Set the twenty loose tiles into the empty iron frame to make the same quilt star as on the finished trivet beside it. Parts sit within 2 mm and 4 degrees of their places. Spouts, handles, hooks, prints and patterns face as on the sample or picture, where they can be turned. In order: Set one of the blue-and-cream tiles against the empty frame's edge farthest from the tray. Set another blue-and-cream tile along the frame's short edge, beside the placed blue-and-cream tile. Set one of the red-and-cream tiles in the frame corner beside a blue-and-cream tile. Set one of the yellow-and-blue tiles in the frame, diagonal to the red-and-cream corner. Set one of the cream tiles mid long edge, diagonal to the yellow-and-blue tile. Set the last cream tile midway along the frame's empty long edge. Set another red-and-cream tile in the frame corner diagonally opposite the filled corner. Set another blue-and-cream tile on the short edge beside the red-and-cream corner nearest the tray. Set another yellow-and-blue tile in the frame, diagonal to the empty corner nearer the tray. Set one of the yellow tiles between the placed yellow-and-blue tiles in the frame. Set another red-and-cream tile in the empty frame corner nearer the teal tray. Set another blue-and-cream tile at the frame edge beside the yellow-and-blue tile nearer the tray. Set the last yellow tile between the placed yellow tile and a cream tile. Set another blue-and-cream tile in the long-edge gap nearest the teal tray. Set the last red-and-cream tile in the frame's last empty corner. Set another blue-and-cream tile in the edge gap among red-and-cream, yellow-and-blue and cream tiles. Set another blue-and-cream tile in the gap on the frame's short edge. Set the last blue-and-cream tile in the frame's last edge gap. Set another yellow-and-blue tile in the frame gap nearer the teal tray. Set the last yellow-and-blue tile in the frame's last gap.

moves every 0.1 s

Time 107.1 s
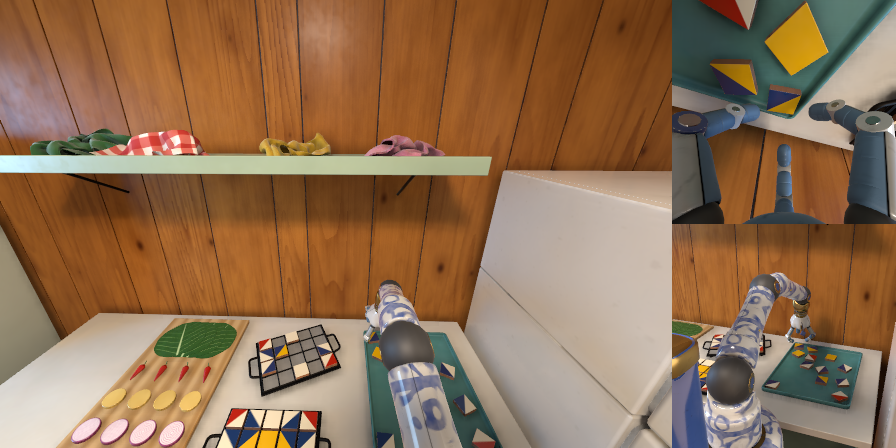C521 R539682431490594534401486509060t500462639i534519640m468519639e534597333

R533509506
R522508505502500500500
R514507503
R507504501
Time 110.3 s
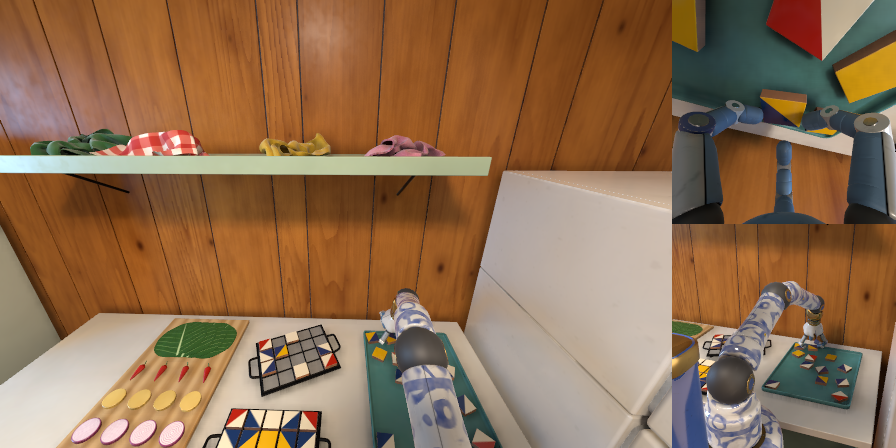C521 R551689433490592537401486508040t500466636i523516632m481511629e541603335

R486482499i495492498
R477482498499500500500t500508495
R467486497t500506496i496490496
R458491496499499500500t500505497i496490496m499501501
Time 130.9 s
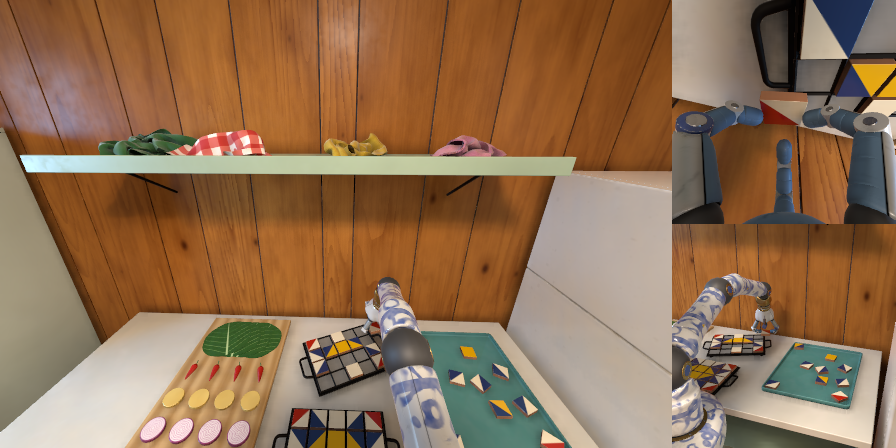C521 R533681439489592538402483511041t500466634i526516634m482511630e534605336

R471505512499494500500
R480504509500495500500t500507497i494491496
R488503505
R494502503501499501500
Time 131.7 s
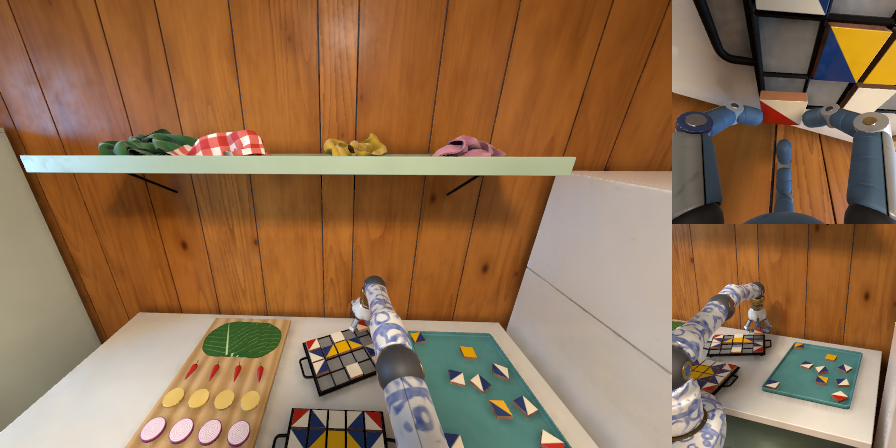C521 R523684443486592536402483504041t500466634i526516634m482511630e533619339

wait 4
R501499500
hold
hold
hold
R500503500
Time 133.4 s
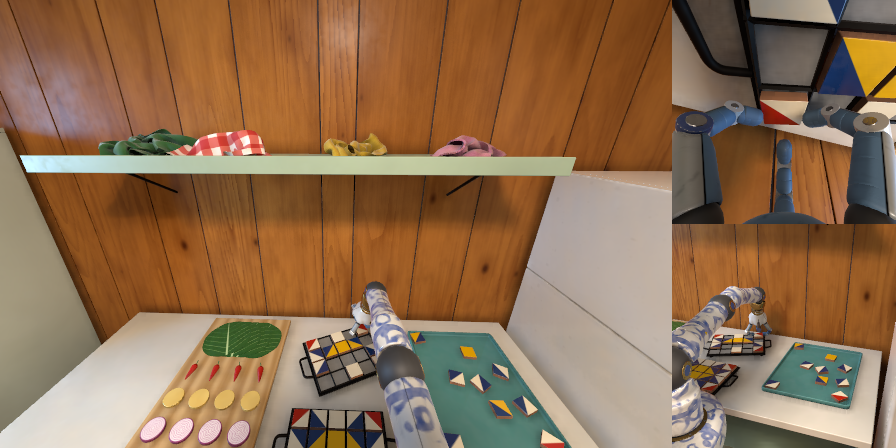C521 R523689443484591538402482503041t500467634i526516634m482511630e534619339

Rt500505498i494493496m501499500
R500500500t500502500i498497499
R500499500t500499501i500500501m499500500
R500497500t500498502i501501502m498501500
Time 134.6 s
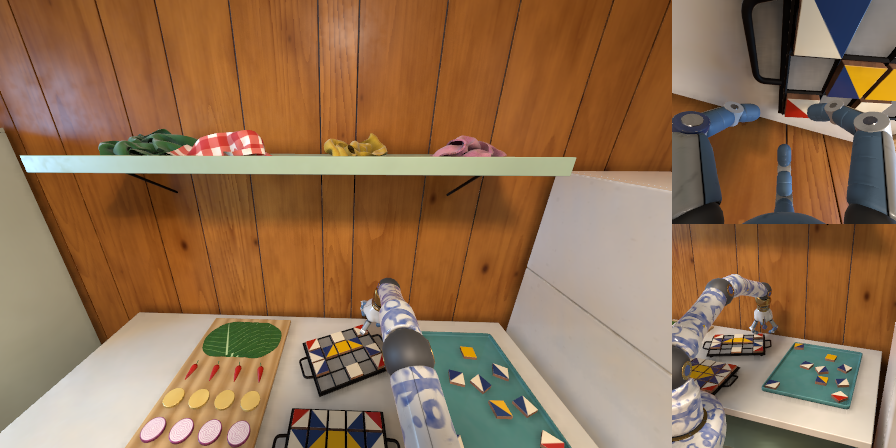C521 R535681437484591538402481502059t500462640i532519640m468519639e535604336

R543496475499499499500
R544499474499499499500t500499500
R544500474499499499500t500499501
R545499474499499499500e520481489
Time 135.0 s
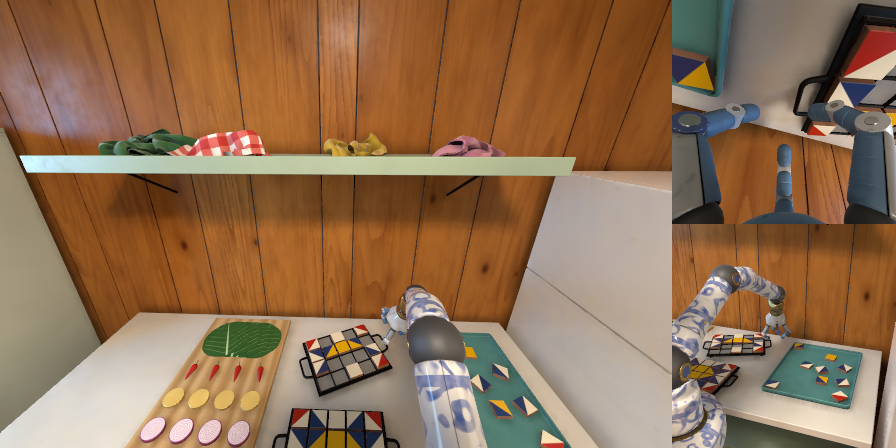C521 R554681425484592537402482501060t500462640i533519640m468519639e544592330

R545500474499498499500e520485490
R544500474
R544500474
R545500473499499499500
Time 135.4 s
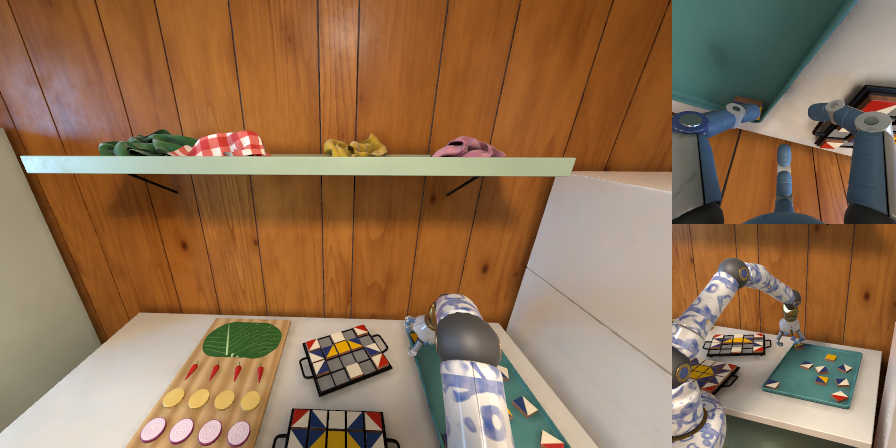C521 R574681414484592536401483499060t500462640i533519640m468519639e554585326

R545500473499498499500
R544500474
R545500474500499499500
R544501474e521499491
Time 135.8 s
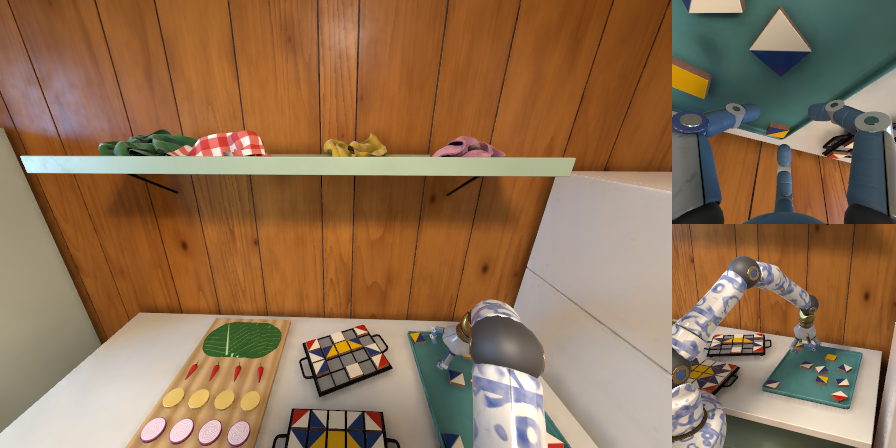C521 R594681402484592536401484497060t500462640i533519640m468519639e565582320

R543503475499499499500
R540506477
R535508480499499499500
R527509484
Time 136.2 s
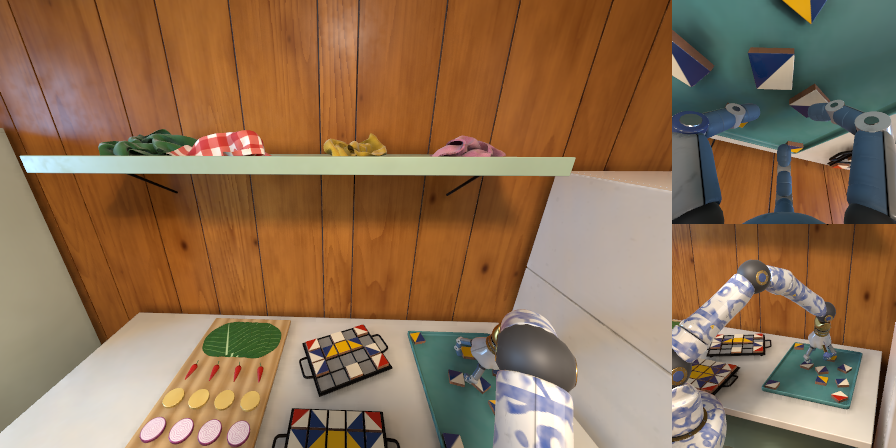C521 R610684393485593534401485496060t500462640i533519640m468519639e574584317

R518508489
R512506493
R506504497
R502503499
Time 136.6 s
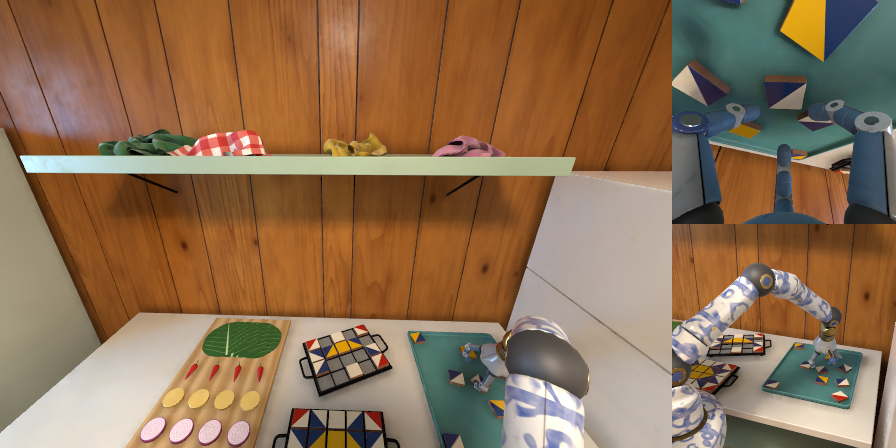C521 R615686390485593534401485496060t500462640i533519640m468519639e578586316

R500501500
hold
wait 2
R499503500
R499507500
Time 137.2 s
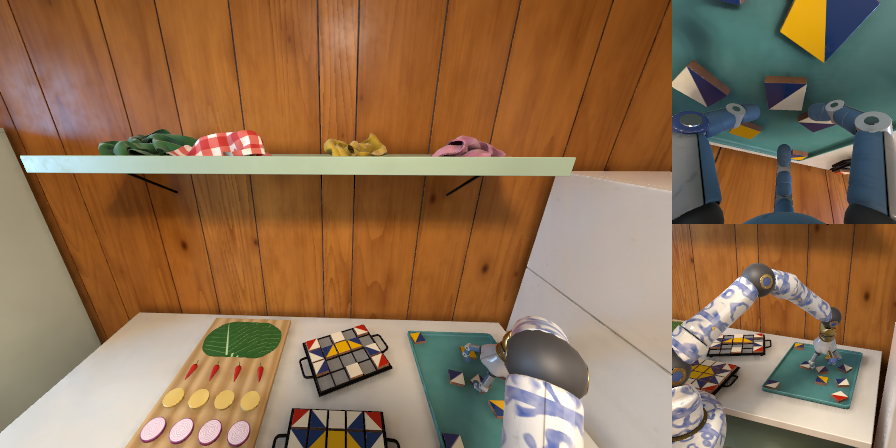C521 R615687390485593534401485496060t500462640i533519640m468519639e578586316

R499510500500501500500
R499510500
R500507500
R500505500
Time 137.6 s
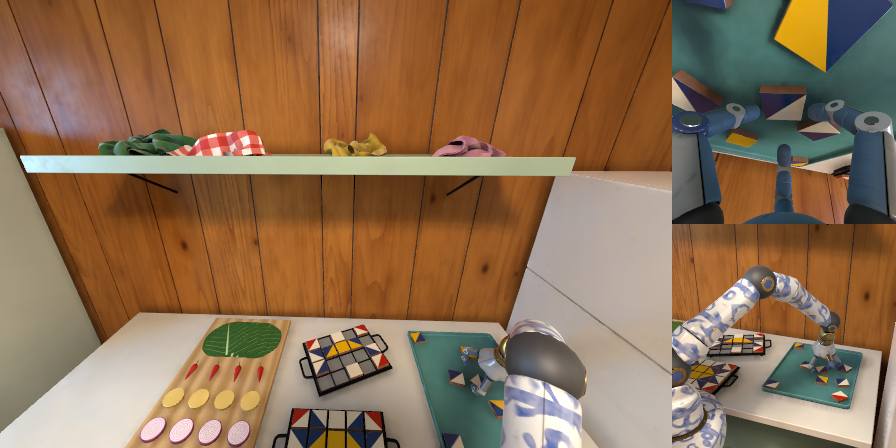C521 R614691390485593534401485497060t500462640i533519640m468519639e579588317

hold
hold
hold
R500500499501500500500t500504495i496497494m504498494
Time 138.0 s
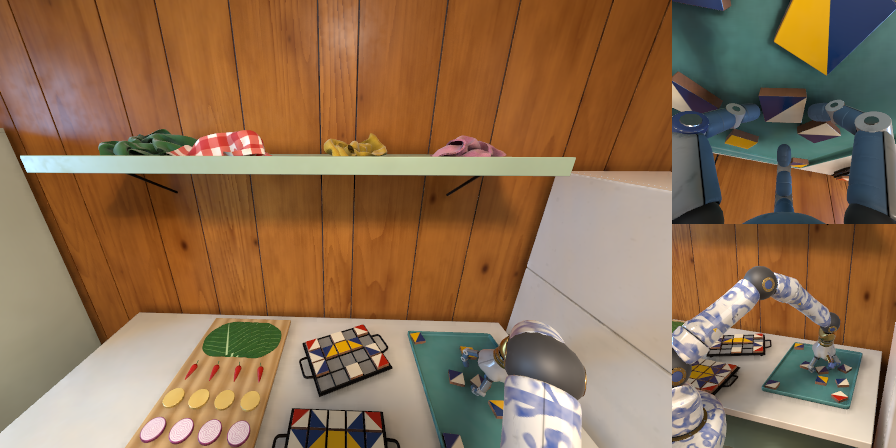C521 R614692390485593535401485497059t500462640i533519640m468519639e579588317

R501501499t500506493
Ri496498494m504498494
R500501500i496498497m504497498
R499501500500500499500
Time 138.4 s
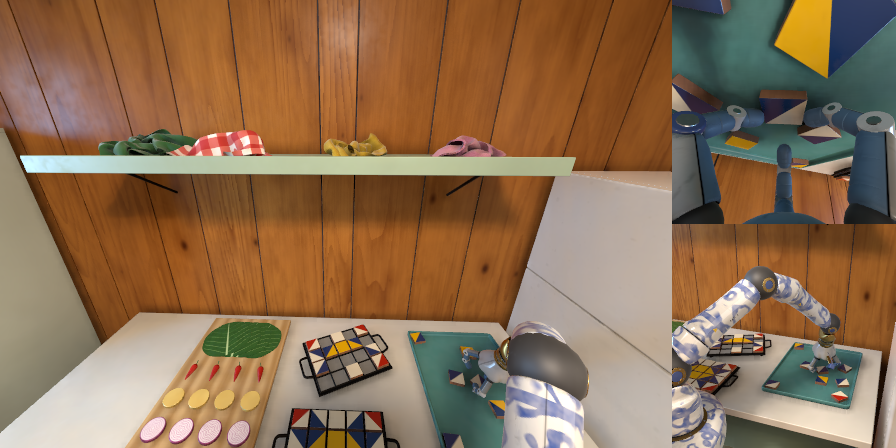C521 R614692390485592535401486497047t500468633i527516633m473515633e580588317

Ri497498500
Rt500501502i499499499m501499499
R500499500t500502502i496497498m504498498
R500496500t500505501i493495497m506497497
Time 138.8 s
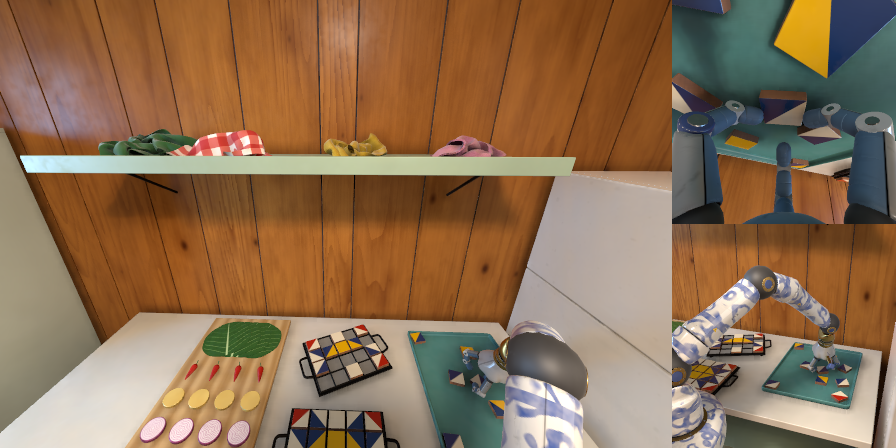C521 R614692390486593535401486497044t500466636i526516633m477513632e579588317

R500492500t500505499i493495496m506497497
R498487501t500507497i492493497m506497498
R495484502t500509494
R487482506i495492498
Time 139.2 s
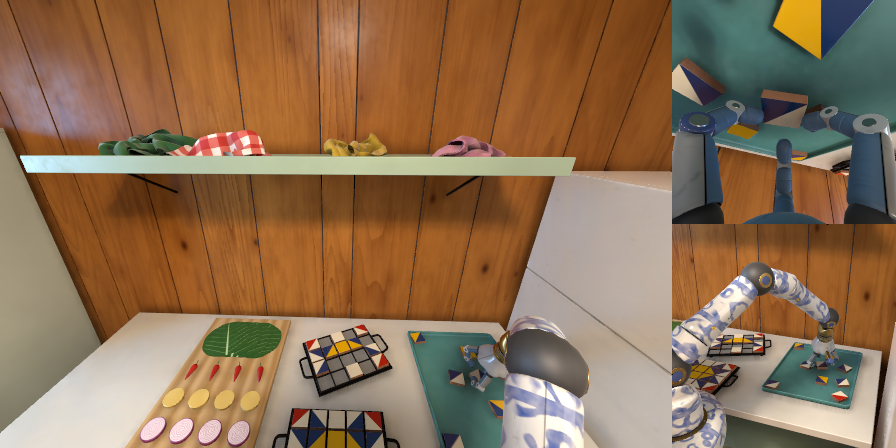C521 R613686391486593535401486497038t500467635i523517633m483510629e578585316

R479483510t500508494i496491497
R469486515499501500500t500506496e477491506
R461490518i496490496m499500501e473494509
R456495521499501501500t500505497i497490496m498501501
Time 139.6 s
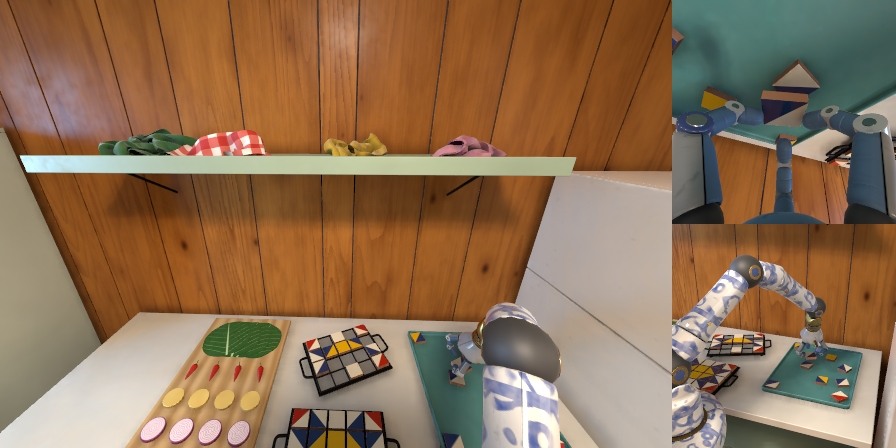C521 R598681398486593535401486498039t500467634i524517634m483510629e569581318

R455498521i497491497m498501501
R455500522499501500500t500505498i497492497
R455500522
R454500521500501500500
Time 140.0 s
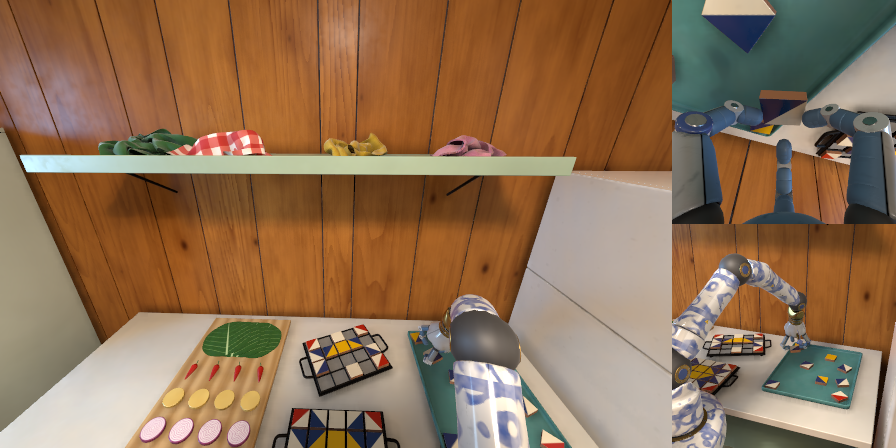C521 R578681407487593534401486499041t500466634i525516634m482511630e558581322

R454500521t500506497i495492496
R455499521499501500500t500507497m501500500e472508511
R455499521e471510511
R454500522500501500500e473511510
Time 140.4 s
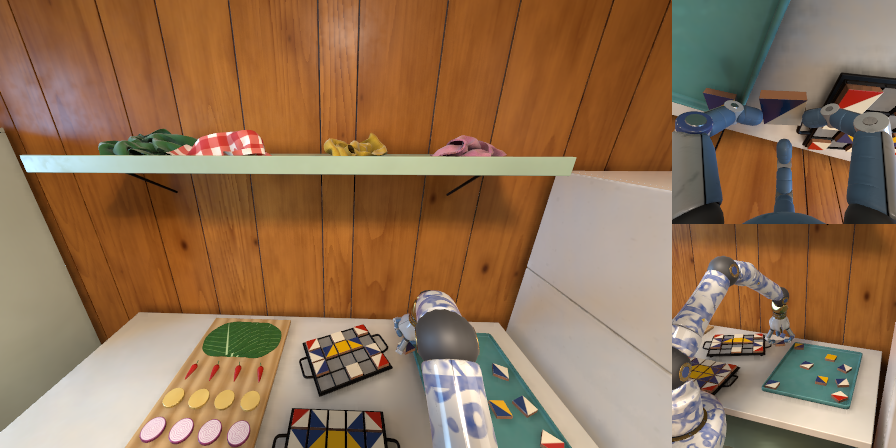C521 R558681417487594533401486501040t500466634i526516634m482511630e546584326

R455500522500501501500
R455500521499501501500
R455499521500501500500
R454500521500501500500
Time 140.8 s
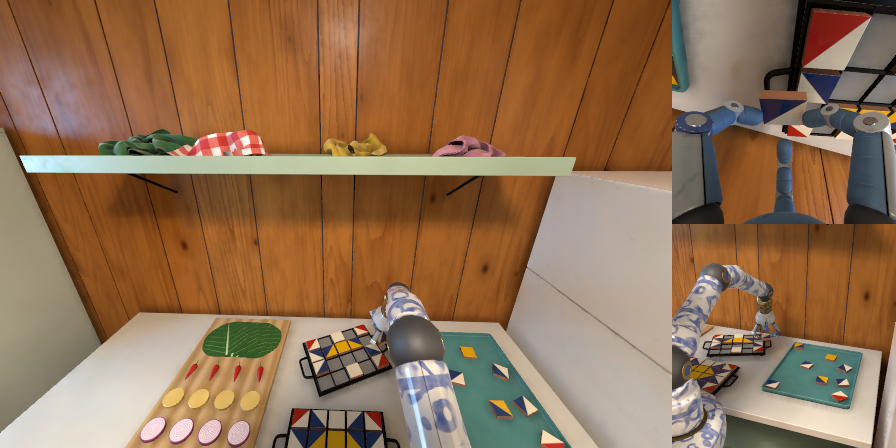C521 R538681426488594532401486503040t500466634i526516634m482511630e535591330

R455501521
R457502521500501500500t500506498m499500501
R459503519500501500500
R465504516500501501500i496493497m499500500
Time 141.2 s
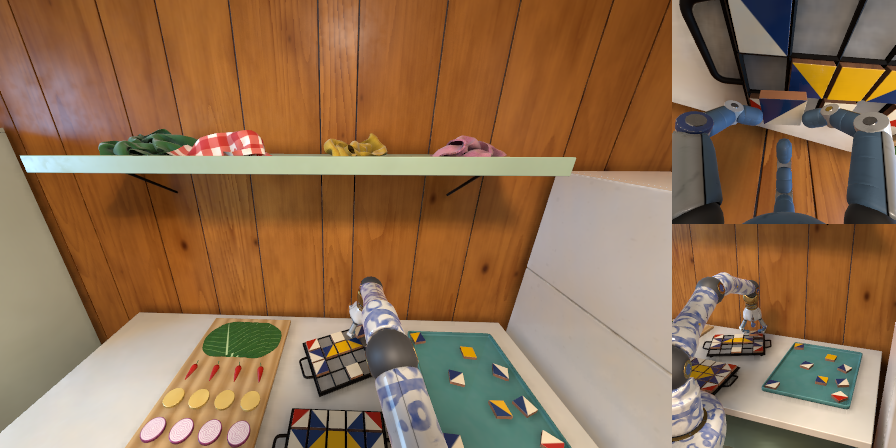C521 R519682434488594532401486505041t500466634i526516634m482511631e527604335

R474504513500501501500
R482504510
R488504506
R494502503i495492497
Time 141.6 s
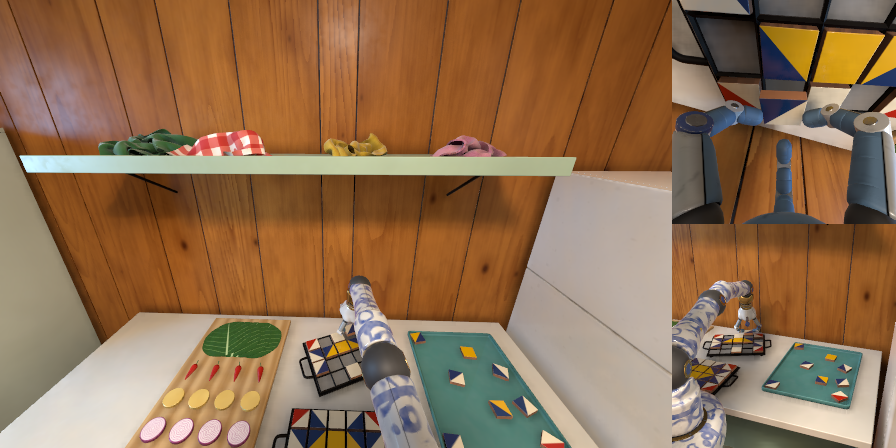C521 R512684438488594531401486506041t500466634i526516634m481511630e526615337

R498501501500500500500i495492496m501500499
hold
hold
Rt500507497
Ri494491496m501499500
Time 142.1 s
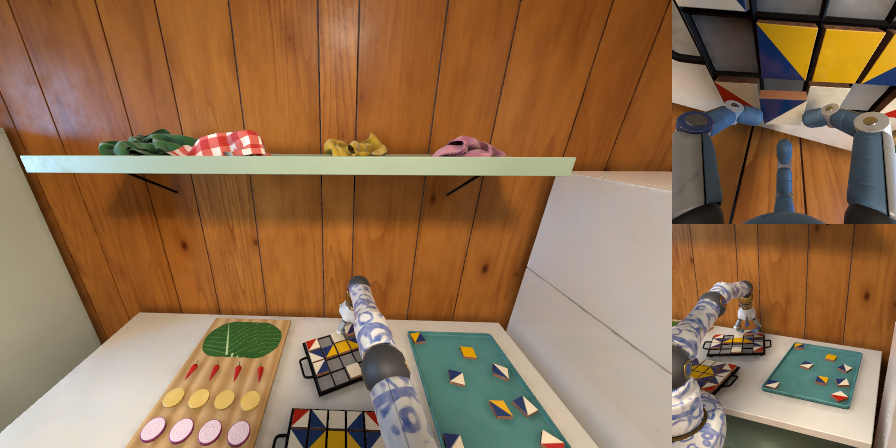C521 R511684438488594531401486506040t500466634i526516634m483510629e526617338

hold
hold
R500502501502501500500i495491496
R500505501503501501500
R500507500503501501500t500506497i495492496m499500500
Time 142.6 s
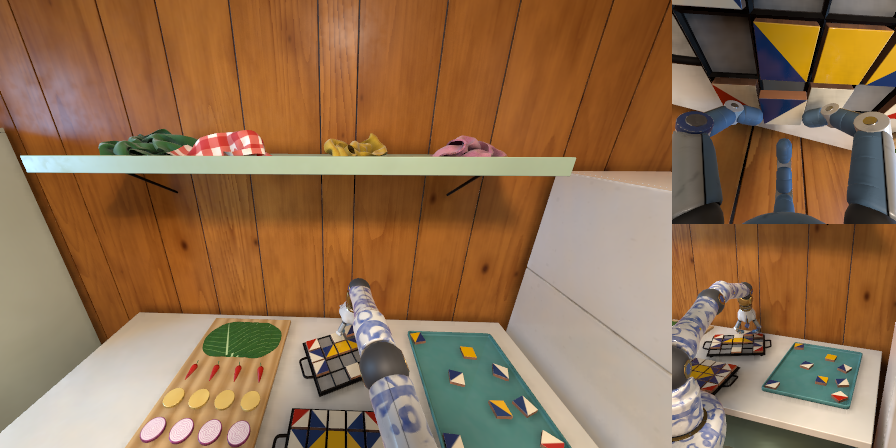C521 R511686439488593534401485506040t500466634i526515634m483510629e525614337

R501508500502501500500m499501501
R500506500
R500503500501500500500
R500501500
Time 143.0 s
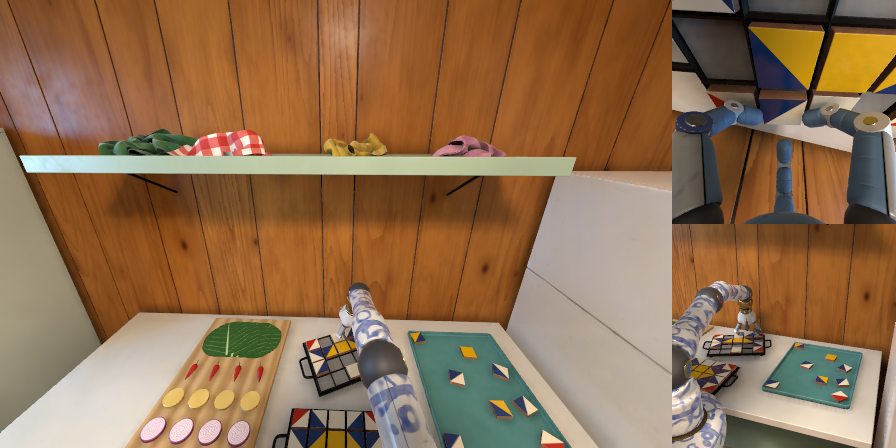C521 R511688439488592536401485506041t500466634i526516634m482511630e524613337

hold
hold
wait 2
R500500499499501500500
hold
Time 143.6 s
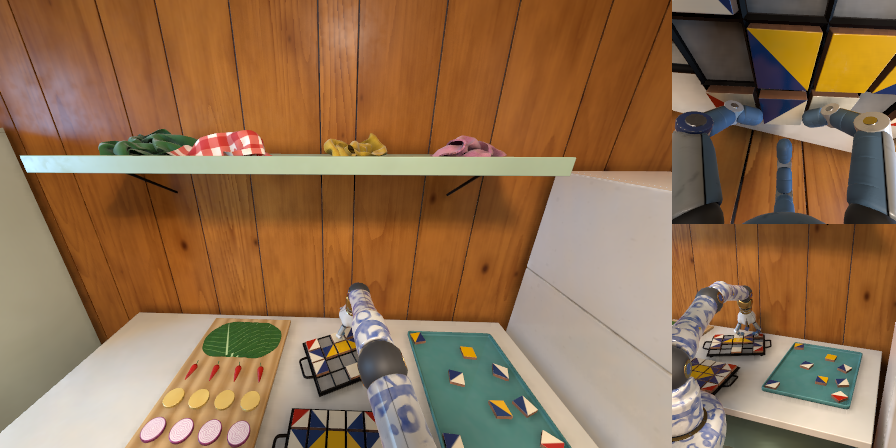C521 R511688438488593536401485507041t500466634i526516634m482511630e524613337

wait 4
Rt500503499i497496498
R500498500t500499500i499500500
R500497500i501500500m499501500
R501497500t500498502i502501500m498501500
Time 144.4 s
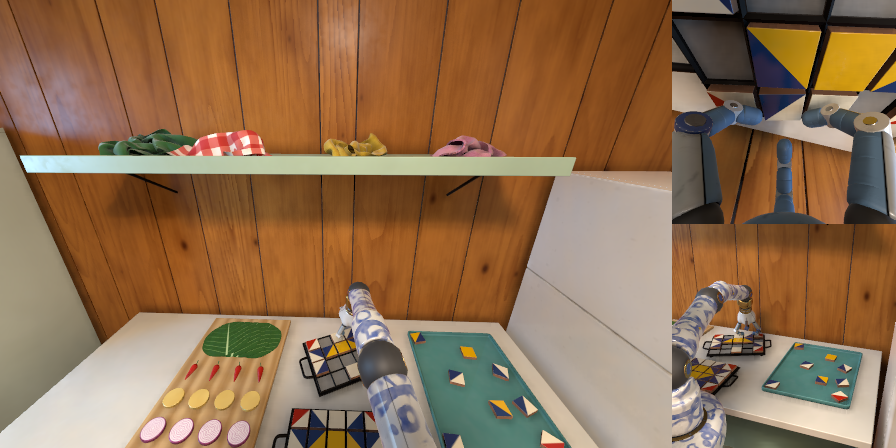C521 R511688439488593535401485507042t500465634i526516634m482511630e524613337

R501496500t500497505i505503502m494503501
R500495499t500494508i507504506m487507508
R502493499m488507509
R506490499t500501500
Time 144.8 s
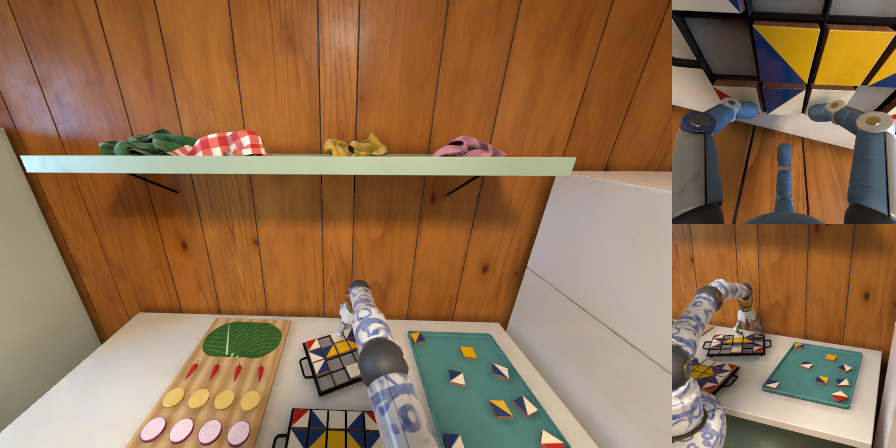C521 R512685438488593536401485507060t500459642i533520639m470518638e524611336

R515490497500502500500t500502498m496502503
R525490495500504500500i500499500m498501501e504482496
R537491493500505500500e508481496
R545494493500506500500
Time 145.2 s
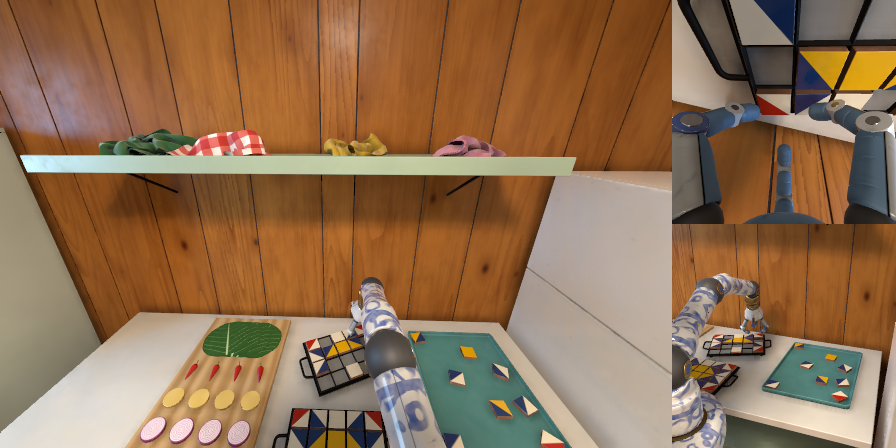C521 R525681436490593536402485513060t500462640i534519640m468519640e527604335

R551497492500507500500
R553499491500508500500
R554500490500508500500
R554500490500508499500
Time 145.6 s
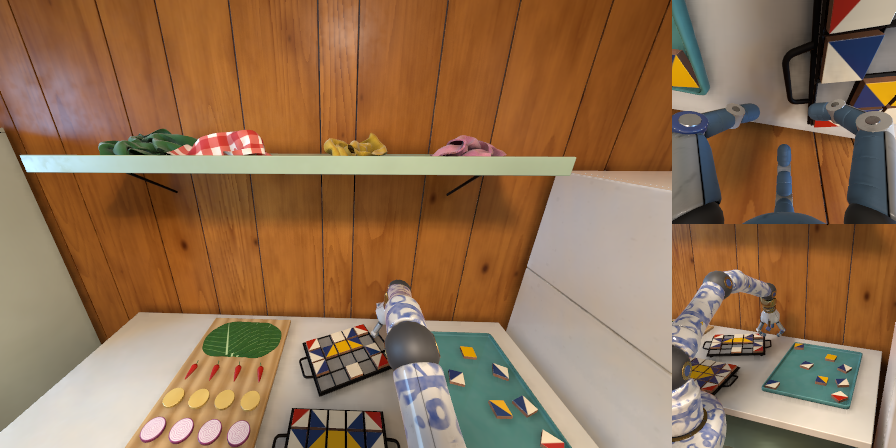C521 R549681432494592538404484525060t500462640i534519640m467519640e536597333

R554499491500508499500
R553500491500507500500
R553500490499507500500e520500499
R554499490499508499500
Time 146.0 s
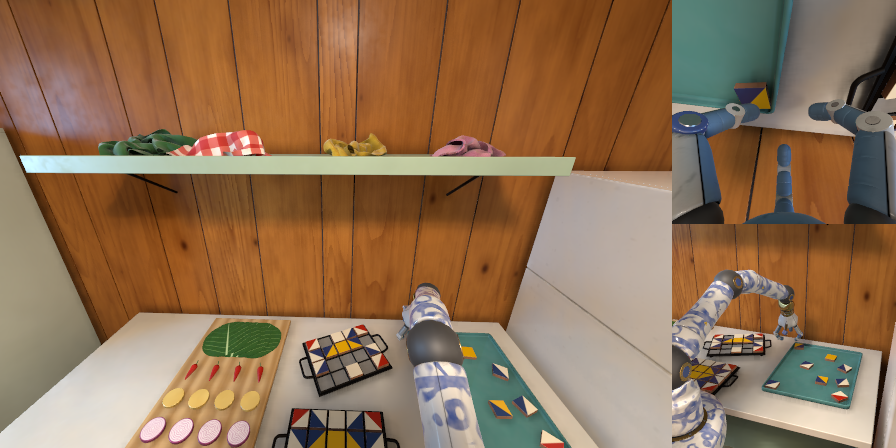C521 R572681428499593537408485535060t500462640i534519640m467519640e545596333

R554499491500508499500
R554501491500508500500
R554501491500508500500
R553501490500508499500
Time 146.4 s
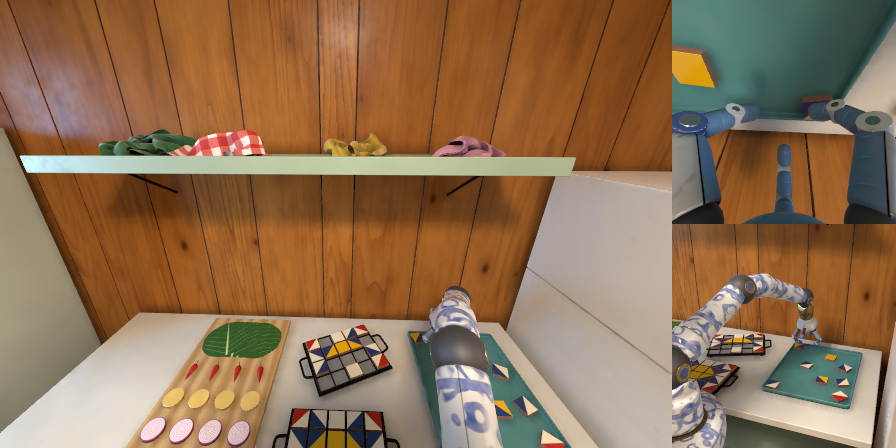C521 R596681425504593537413485546060t500462640i534519640m467519640e557599332

R551503490500507499500
R548506492501506500500
R541508493501506500500
R533508494500505499500
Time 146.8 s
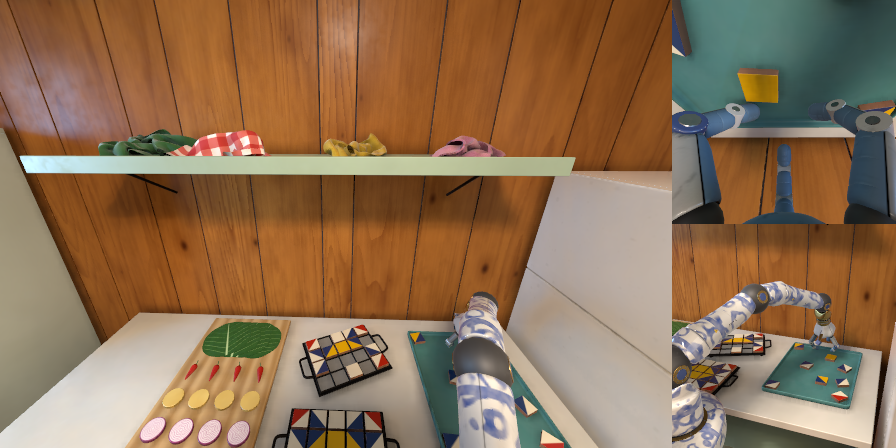C521 R616684421507593537417485554060t500462640i534519640m467519640e568605331

R523508496500503499500
R514507498500502500500
R506504499
R502502499
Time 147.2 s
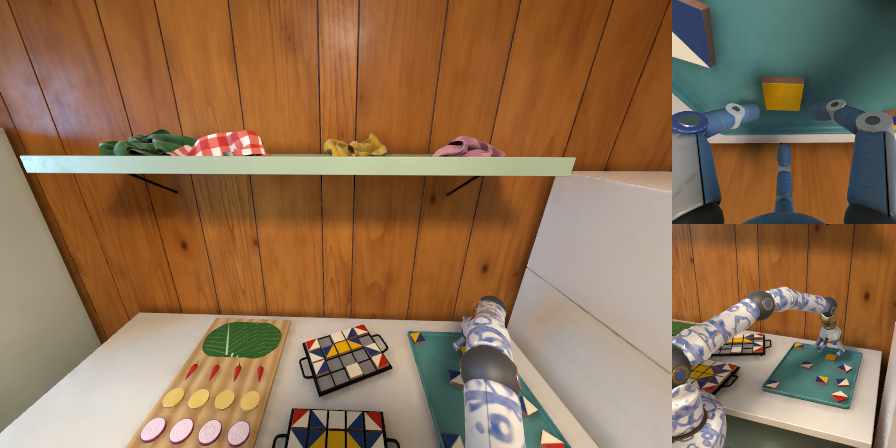C521 R621687420508593536419485556060t500462640i534519640m467519640e572610331

hold
R500500500
hold
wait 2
R500503500500501499500
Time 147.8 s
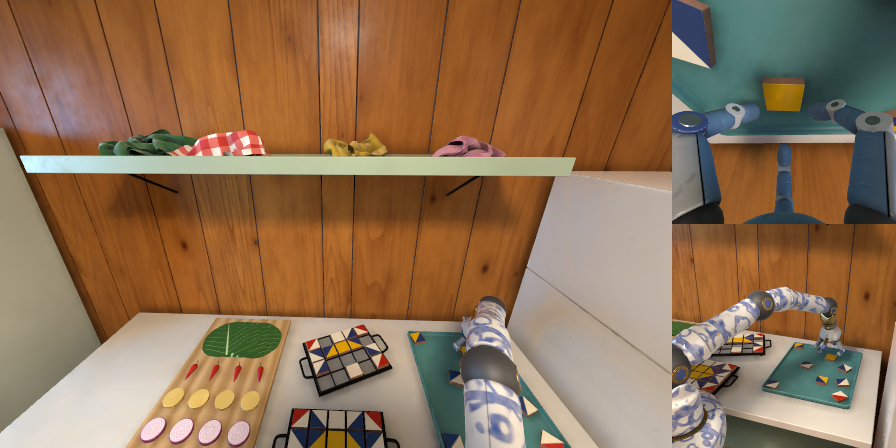C521 R622687420509593537419485556060t500462640i534519640m467519640e572610331

R500506500
R500509500501500499500
R500509500
R500507500
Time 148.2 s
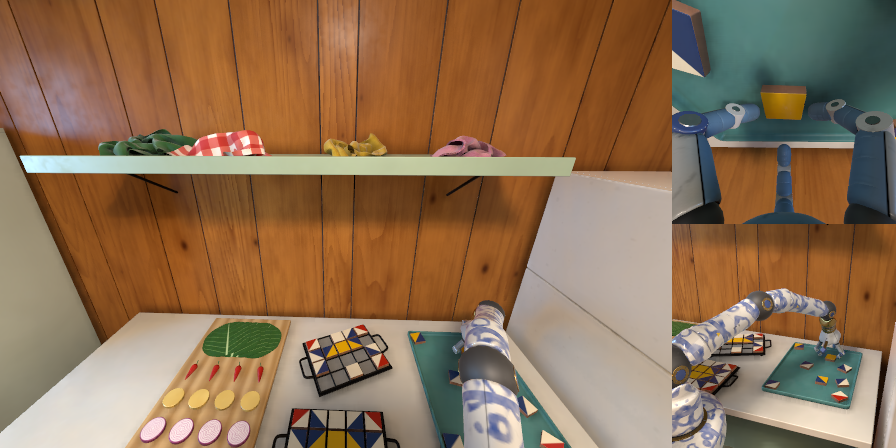C521 R622690420510592537419486557060t500462640i534519640m467519640e572611332

R500505500
hold
hold
R500500500
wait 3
Rt500504496i495497494m504498494
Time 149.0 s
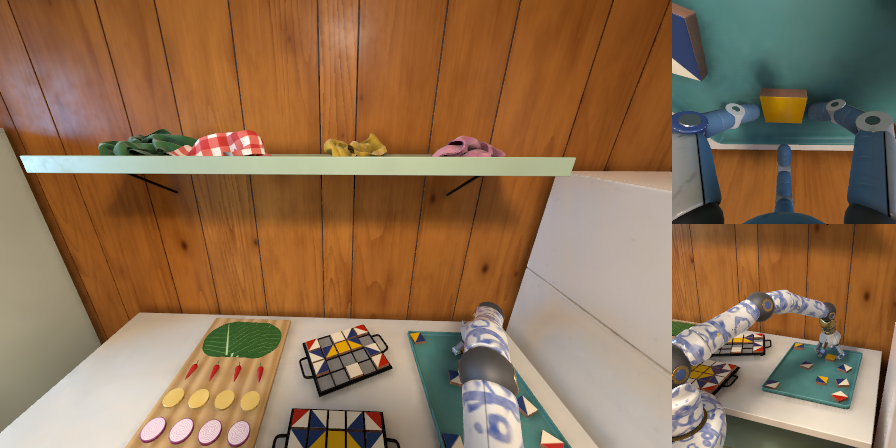C521 R622691420510592537419486557060t500462640i534519640m467519640e572612332

R500501500t500506494
Ri495498494m504498494
Ri496498497m504497497
R500500500i496498499e497502502
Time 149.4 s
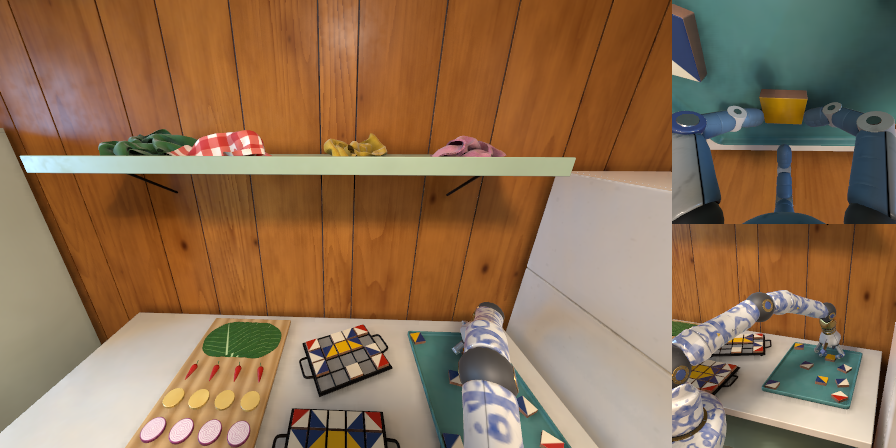C521 R622692420510592537419486557048t500468634i527516633m473516633e572612332

Rt500501499m503498500
Rt500501501i499499500m501500500
R500499500t500502502i497497498m503498498
R500496500t500504501i494495497m505497497
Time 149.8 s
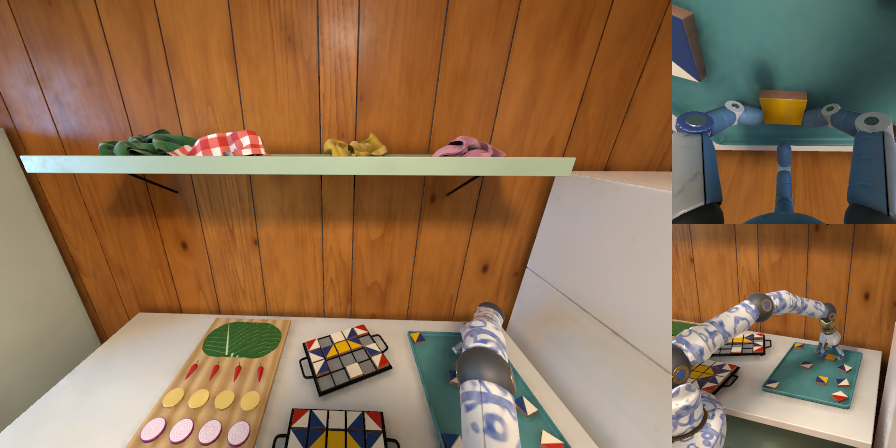C521 R622692420510592537419486557046t500466635i526516633m475514632e571612332

R500493500t500506499i493494496m506496497
R498488499
R494484499500499500500t500509494i493493497m505497499
R485482499500498500500i494492497
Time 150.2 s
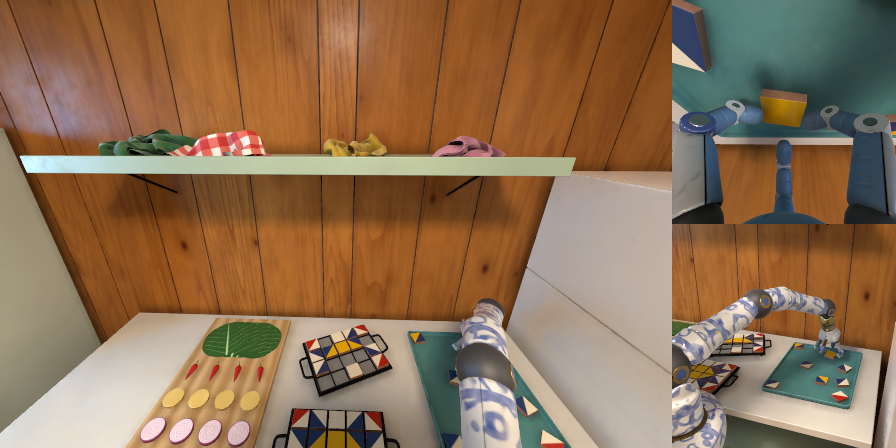C521 R621687420510592538418486556040t500466636i523517632m481510629e570608332

R474483498499497500500
R462486497499495501500
R453490496499493501500t500506496i495490496m499501500
R448495496499492500500t500505497i496490497m498501501
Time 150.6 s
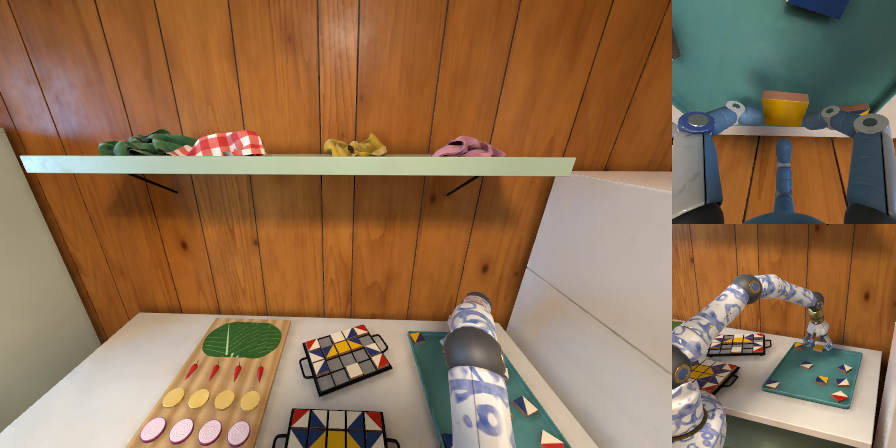C521 R605681419506592538415485550038t500467634i524518633m484509629e560596330

R446498496499492500500i497490497
R445500496499492501500i497491497m498501501e471483496
R445500496498492501500
R445500496498492501500i495492496
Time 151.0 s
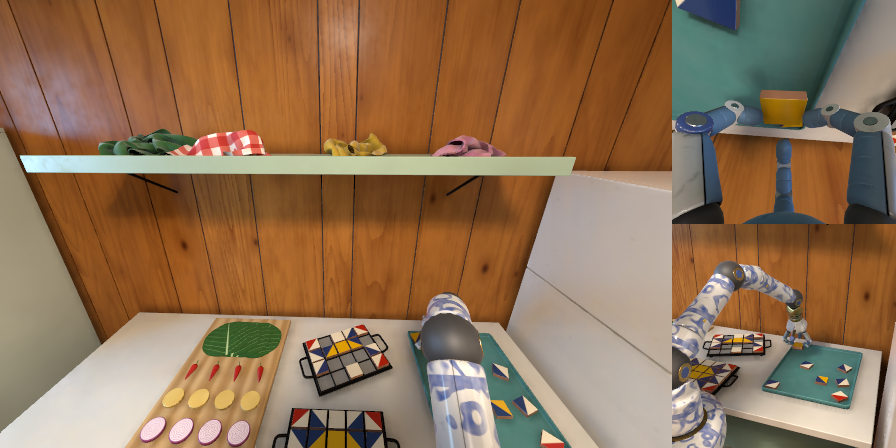C521 R581681417501593537409486540041t500466634i526516634m481510630e548587328

R445499496499492500500m501500500
R445499496499492500500t500507497i494491495
R445500495499492501500
R445500495499492501500
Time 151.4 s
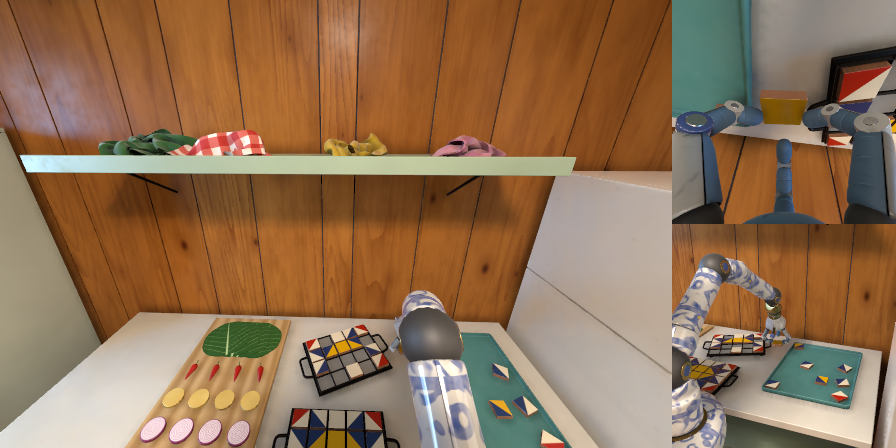C521 R556681415497593536405486528040t500466634i526516634m482510630e538582324

R446500496499492500500i494491496e474496495
R445500496498492500500e474498496
R446501495498492501500e476499496
R448502495499492501500
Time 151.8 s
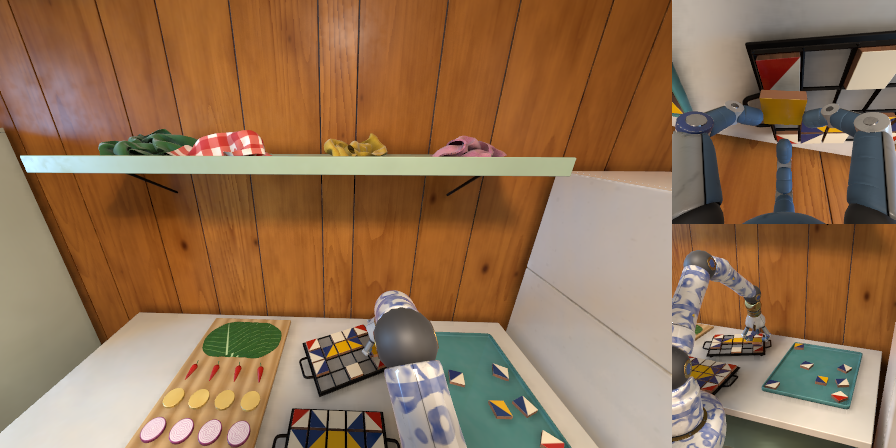C521 R532681412492594533402486517040t500466634i526516634m482510630e527580322

R451504496499493500500
R458504497499494500500t500506498i495491496
R466504498500495501500
R477504498500497501500
